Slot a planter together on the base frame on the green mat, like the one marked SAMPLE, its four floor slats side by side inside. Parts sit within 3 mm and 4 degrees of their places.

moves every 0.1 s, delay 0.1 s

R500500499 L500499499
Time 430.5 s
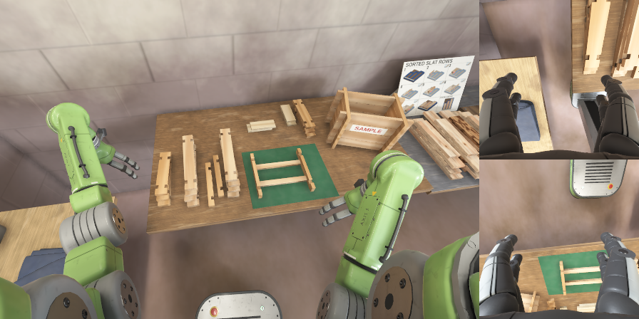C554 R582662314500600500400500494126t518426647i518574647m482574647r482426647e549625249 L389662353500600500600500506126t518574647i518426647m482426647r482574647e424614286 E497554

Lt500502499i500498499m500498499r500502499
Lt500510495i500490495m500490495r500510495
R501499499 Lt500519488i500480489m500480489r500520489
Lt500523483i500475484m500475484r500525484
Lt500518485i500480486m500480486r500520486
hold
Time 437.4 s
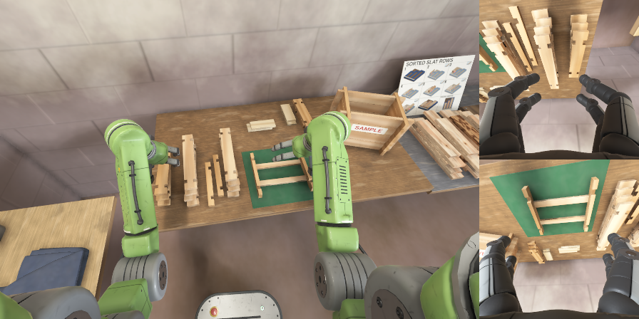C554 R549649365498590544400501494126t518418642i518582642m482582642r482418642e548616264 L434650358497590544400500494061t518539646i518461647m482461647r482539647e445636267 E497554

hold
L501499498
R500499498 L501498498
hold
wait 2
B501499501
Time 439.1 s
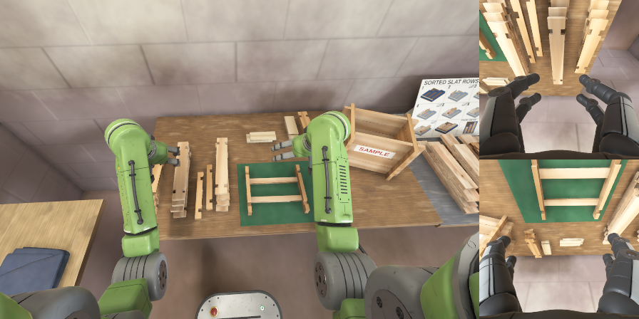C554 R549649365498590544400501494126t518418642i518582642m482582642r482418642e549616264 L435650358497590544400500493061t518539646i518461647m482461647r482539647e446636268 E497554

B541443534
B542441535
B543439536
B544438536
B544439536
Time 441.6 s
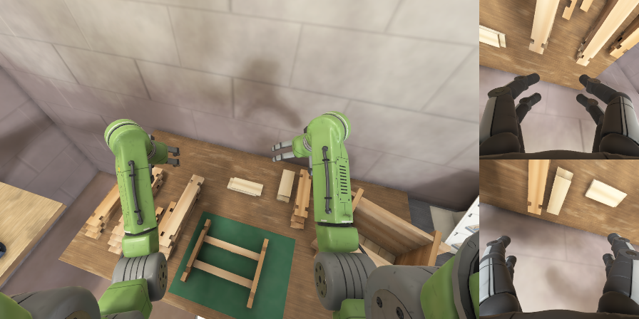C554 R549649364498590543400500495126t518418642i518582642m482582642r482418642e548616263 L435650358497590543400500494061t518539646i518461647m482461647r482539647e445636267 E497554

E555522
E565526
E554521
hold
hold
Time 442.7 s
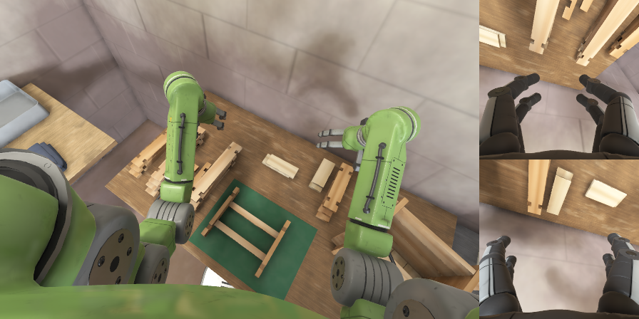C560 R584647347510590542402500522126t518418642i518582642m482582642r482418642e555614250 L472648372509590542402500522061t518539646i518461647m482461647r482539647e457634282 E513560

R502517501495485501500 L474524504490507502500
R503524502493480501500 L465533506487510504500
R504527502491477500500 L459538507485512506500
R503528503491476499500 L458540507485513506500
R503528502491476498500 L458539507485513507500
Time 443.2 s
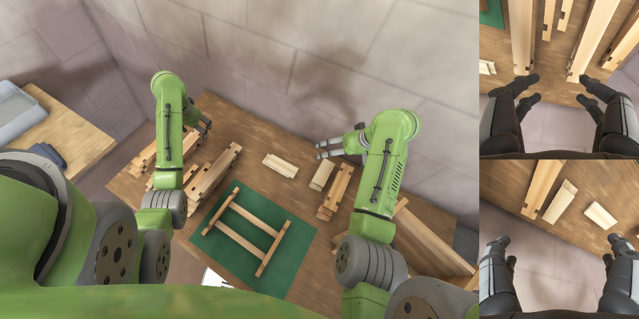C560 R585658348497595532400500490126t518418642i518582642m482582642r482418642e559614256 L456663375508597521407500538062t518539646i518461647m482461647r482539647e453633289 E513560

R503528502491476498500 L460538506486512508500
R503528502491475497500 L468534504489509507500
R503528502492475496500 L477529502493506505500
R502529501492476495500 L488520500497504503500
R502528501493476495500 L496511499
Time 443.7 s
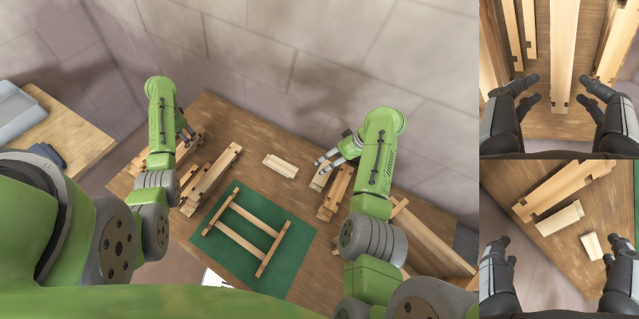C560 R586674349492599514415500448126t518418642i518582642m482582642r482418642e563615267 L439682376501600500415501553062t518539646i518461647m482461647r482539647e448629300 E513560

R502528502493476494500 L500504499
R503528502494477494500
R502527501496482494500
R501524500498487496500
R500517500499493497500
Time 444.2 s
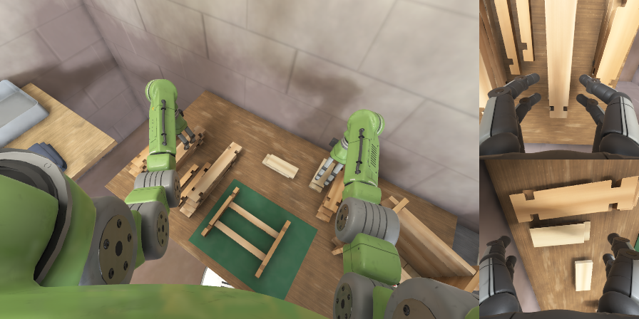C560 R588690350499600500442499419126t518418642i518582642m482582642r482418642e564618277 L439684377500600500416500553062t518539646i518461647m482461647r482539647e448630300 E513560

R500510499
hold
R500500498501500500500
R500499499
hold
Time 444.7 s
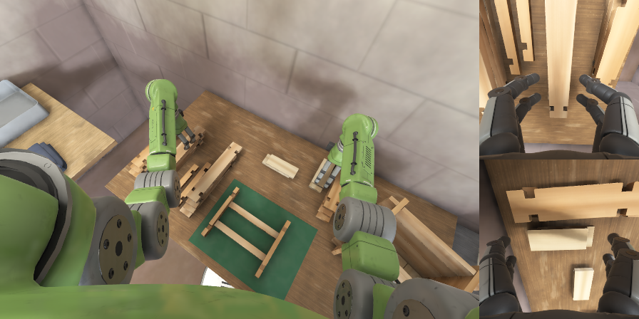C560 R588693350500600500444500417126t518418642i518582642m482582642r482418642e564619277 L439684377500600500415500553062t518539646i518461647m482461647r482539647e448630300 E513560

hold
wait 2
R499507500
R499515501
R499524501500499500500
R500527502
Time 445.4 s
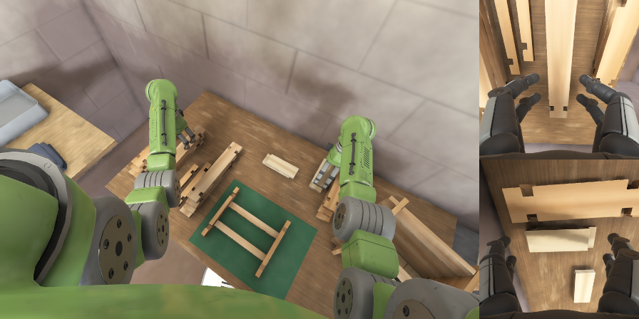C560 R588697351500600500444500417126t518418642i518582642m482582642r482418642e565620279 L439684377500600500415500553062t518539646i518461647m482461647r482539647e448630300 E513560

R499522500
R500512500
R500505498
hold
hold
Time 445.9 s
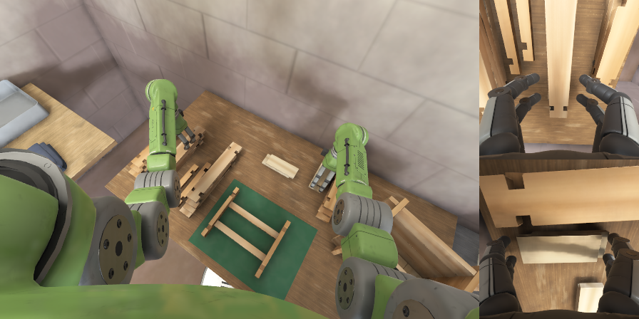C560 R587705351500600499445500417126t518418642i518582642m482582642r482418642e565621280 L439684377500600500415500553062t518539646i518461647m482461647r482539647e448630300 E513560

hold
Rt500504503i500497502m500497502r500503502
R500500499t500506504i500495503m500495503r500506503
R500500499i500494503m500494503
R500500499t500504502i500494503m500494503r500506503
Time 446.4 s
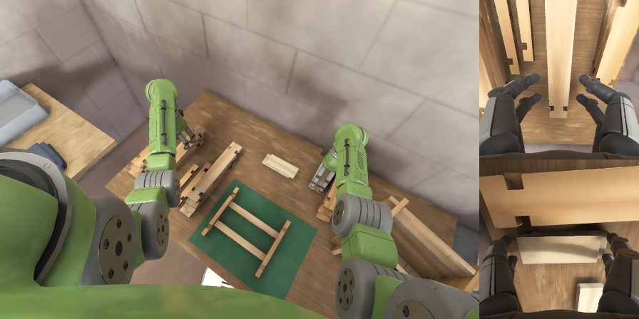C560 R587705351500600500445500417126t518422645i518579644m482579644r482421644e565621280 L439684377500600500415500553062t518539646i518461647m482461647r482539647e448630300 E513560

Rt500503501i500495502m500495502
Ri500496502m500496502r500503502
Rt500502501i500496501m500496501r500503501
Rt500503500i500494500m500494500r500506500
Rt500504500
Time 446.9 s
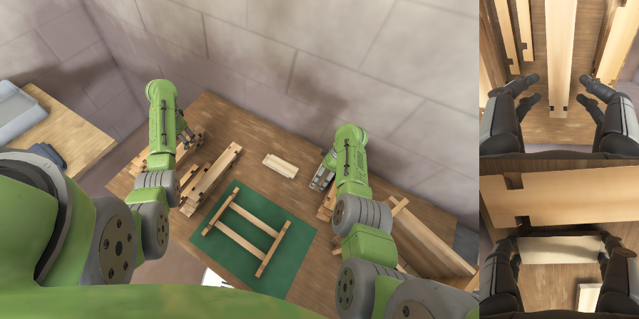C560 R587706351500600500445500417126t518426647i518573647m482573647r482426646e565621280 L439684377500600500415500553062t518539646i518461647m482461647r482539647e448630300 E513560

R500499499t500501500i500497501m500497501r500503501
R500496499t500506503i500490504m500490504r500510505
R500492499t500511504i500482506m500482506r500518506
R498486498t500513504i500480505m500480505r500522506
R495481496r500521505
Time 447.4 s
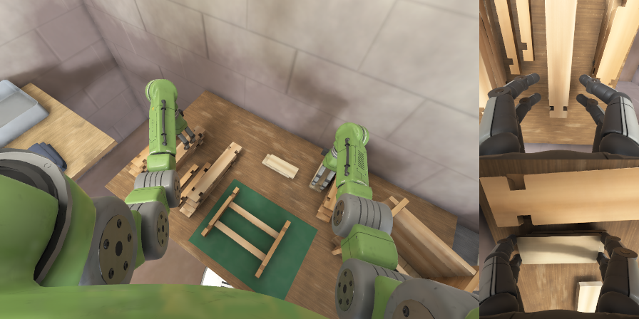C560 R587703351500600500445500417126t518428647i518570647m482570647r482428647e564621279 L439684377500600500415500553062t518539646i518461647m482461647r482539647e448630300 E513560

R483482489
R469485483
R456492476
R448496473
R444499470499501501500
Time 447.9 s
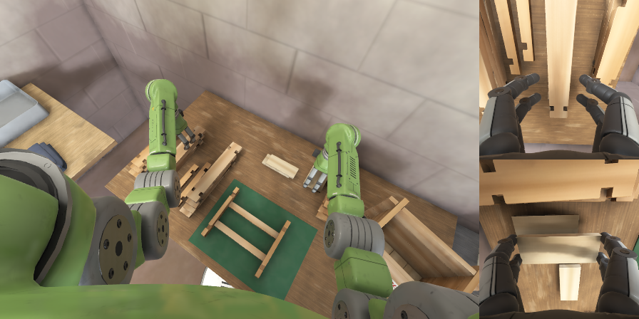C560 R571696342501600500444501417126t518428647i518570647m482571647r482428647e556624266 L439684377500600500415500553062t518539646i518461647m482461647r482539647e448630300 E513560

R444499470
R445499470
R445499470
R444499470
R444499471500501501500
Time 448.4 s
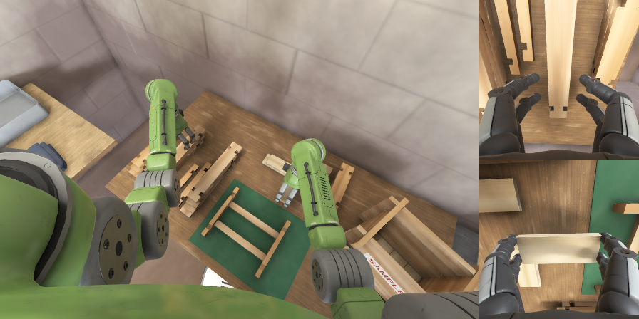C560 R542696328501600500444500417126t518428647i518570647m482571647r482428647e548625251 L439684377500600500415500553062t518539646i518461647m482461647r482539647e448630301 E513560

R445499471
R445499470
R444499470499500501500
R445499471
R445499471
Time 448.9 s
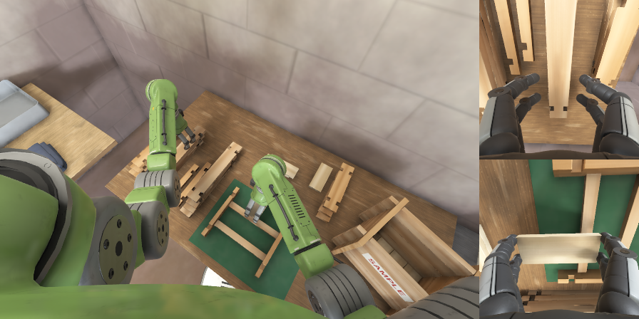C560 R514695313501600500443501418126t518428647i518570647m482571647r482428647e546624243 L439684377500600500415500553062t518539646i518461647m482461647r482539647e448630301 E513560

R447500471499501501500
R457504476
R470508482
R484509490
R494507496
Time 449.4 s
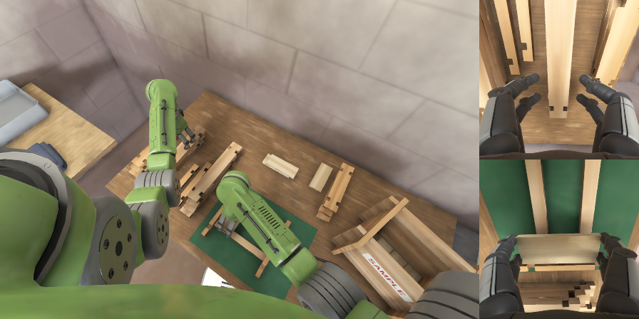C560 R495697303501600500442500418126t518428647i518570647m482571647r482428647e543624243 L439684377500600500415500553062t518539646i518461647m482461647r482539647e448630301 E513560

R499504499
hold
hold
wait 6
R502499499
hold
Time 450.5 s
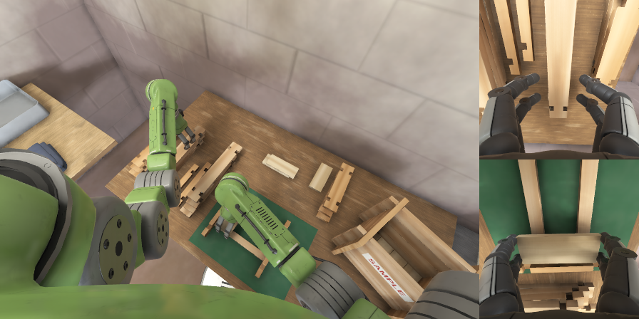C560 R494699303500600499442500418126t518428647i518570647m482571647r482428647e542624244 L439684377500600500415500553062t518539646i518461647m482461647r482539647e448630301 E513560

hold
hold
R495500501
R490501504
R489502504500499500500
R492502503
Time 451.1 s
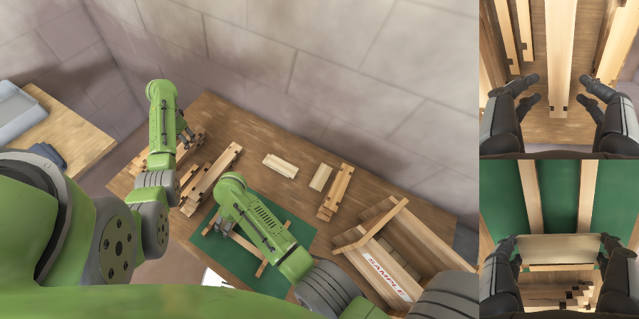C560 R492699304500600499442500418126t518428647i518570647m482571647r482428647e540624246 L439684377500600500415500553062t518539646i518461647m482461647r482539647e448630301 E513560

R496505500
R499506499
R501507499
R501506499
R500506499
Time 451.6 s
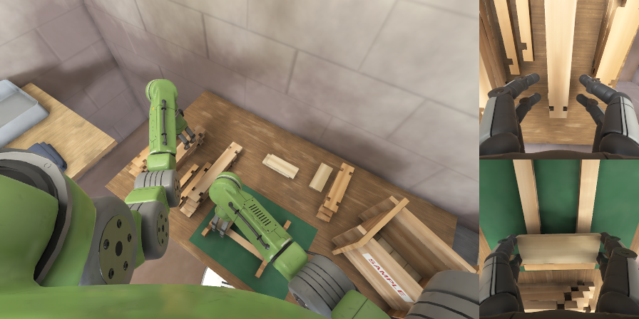C560 R490702305500600499443499418126t518428647i518570647m482571647r482428647e539625247 L439684377500600500415500553062t518539646i518461647m482461647r482539647e448630301 E513560

R499505500
R500503500
R500501500
R500501499
R500502499
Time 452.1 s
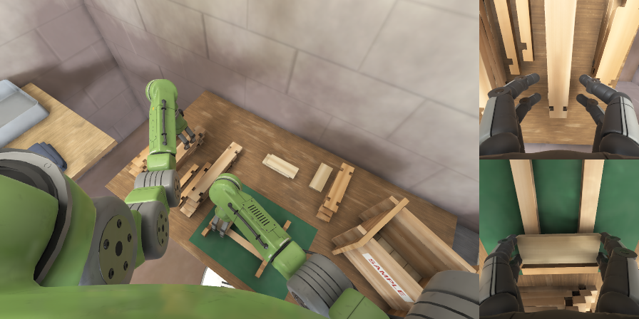C560 R490704305500600499443499418126t518428647i518570647m482571647r482428647e538626247 L439684377500600500415500553062t518539646i518461647m482461647r482539647e448630301 E513560

hold
R501500499
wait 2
Rt500506502i500490503m500490503r500510503
R501499499t500499500i500500501m500500501r500500501
Ri500501500m500501500r500499500
R501498499t500499500i500501500m500501500r500499500
R500495499t500498499i500501500m500501500r500499499
R501490499t500497499i500502500m500502500r500498499
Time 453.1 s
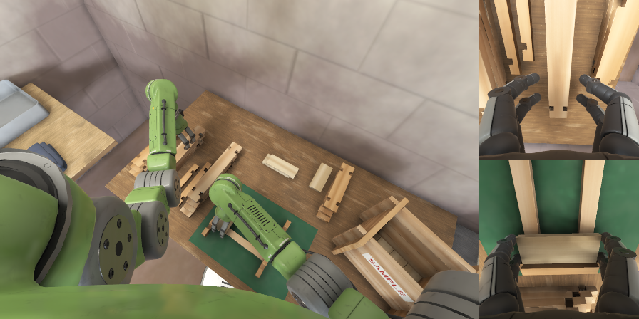C560 R490705305500600499443500418126t518426647i518573647m482573647r482426647e538626247 L439684377500600500415500553062t518539646i518461647m482461647r482539647e448630301 E513560

R507484502t500492495i500509495m500509495r500492495
R516480505
R531483513r500494497
R546488520i500503498 L501499499500500501500
R556493524 L501499499
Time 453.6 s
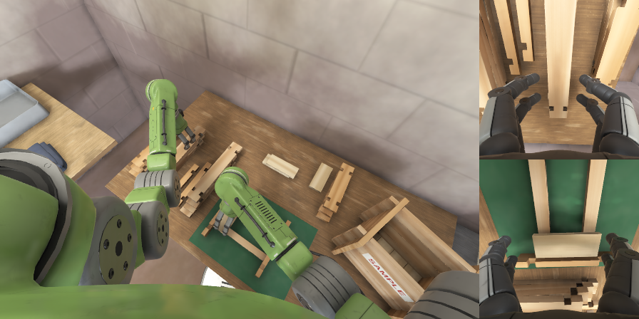C560 R496697308500600499443499418126t518418642i518581642m482581642r482419642e541624246 L439684377500600500415500553062t518539646i518461647m482461647r482539647e448630301 E513560

R559494526
R560495526501499499500
R560495526501499499500
R561496526
R561496527
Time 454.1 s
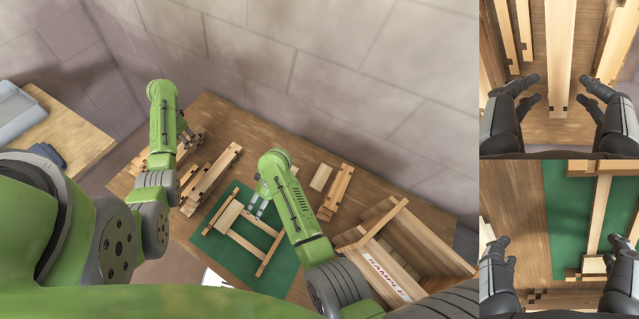C560 R525694322499600499444499417126t518418641i518582642m482582642r482418642e546624248 L439684377500600500415500553062t518539646i518461647m482461647r482539647e448630301 E513560

R561495527
R561495527
R561495527
R560495526
R560494526501499499500
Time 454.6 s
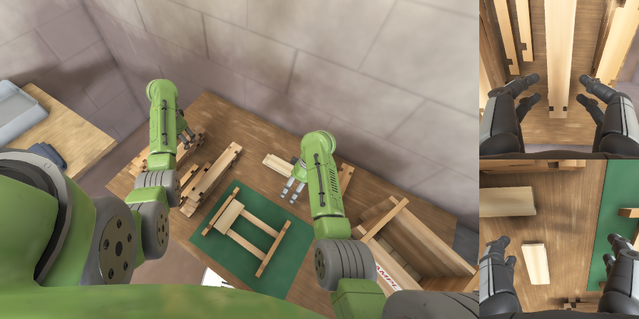C560 R560692337499600499444499417126t518418641i518582642m482582642r482418642e554622262 L439684377500600500415500553062t518539646i518461647m482461647r482539647e448630300 E513560

R558495526
R548500521
R535505515
R519507508
R507506503
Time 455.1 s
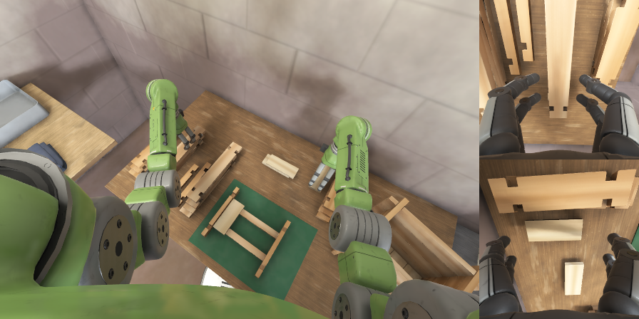C560 R583692348499600499444499417126t518418641i518582642m482582642r482418642e562619275 L439684377500600500415500553062t518539646i518461647m482461647r482539647e448630300 E513560

R501504499
hold
hold
hold
hold
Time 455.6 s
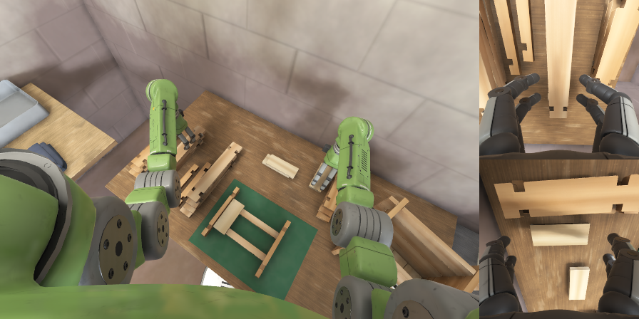C560 R584694348500600500444500417126t518418641i518582642m482582642r482418642e562620275 L439684377500600500415500553062t518539646i518461647m482461647r482539647e448630300 E513560

hold
hold
R499499499
hold
hold
hold
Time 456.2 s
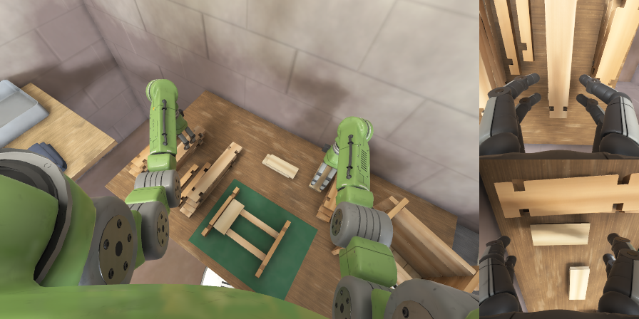C560 R584694349500600500444500417126t518418641i518582642m482582642r482418642e562620275 L439684377500600500415500553062t518539646i518461647m482461647r482539647e448630300 E513560

R499504499
R499511498
R498520498
R498526498
R499525499
R500521498
